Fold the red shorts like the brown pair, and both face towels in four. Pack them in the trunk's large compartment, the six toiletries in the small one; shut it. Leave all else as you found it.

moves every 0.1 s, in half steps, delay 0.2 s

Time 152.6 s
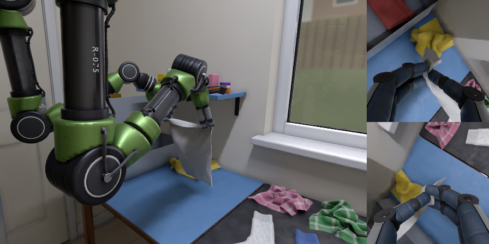C513 R520544439531589535496538408000t500496641i512505644m488506644e457543342 L482548480531588535594467501000t500509643i512491644m488491644e382544423

hold
hold
hold
hold
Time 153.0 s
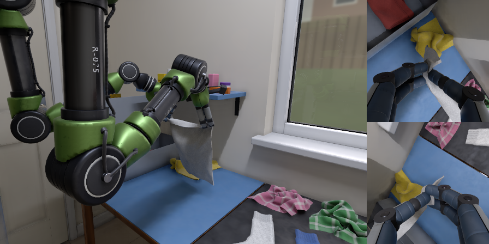C513 R520544439531589535496538408000t500496641i512505644m488506644e457543342 L482548480531588535594467501000t500509643i512491644m488491644e382544423

hold
hold
hold
hold
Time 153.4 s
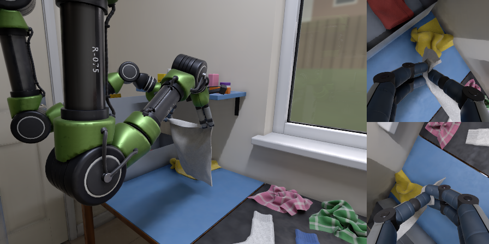C513 R520544439531589535496538408000t500496641i512505644m488506644e457543342 L482548480531588535594467501000t500509643i512491644m488491644e382544423

hold
hold
hold
hold
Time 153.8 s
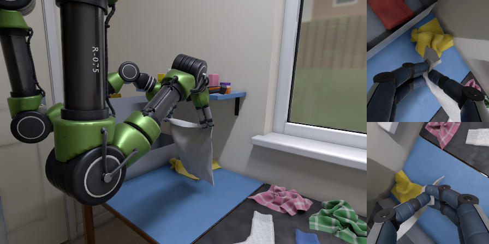C513 R520544439531589535496538408000t500496641i512505644m488506644e457543342 L482548480531588535594467501000t500509643i512491644m488491644e382544423

hold
hold
hold
hold
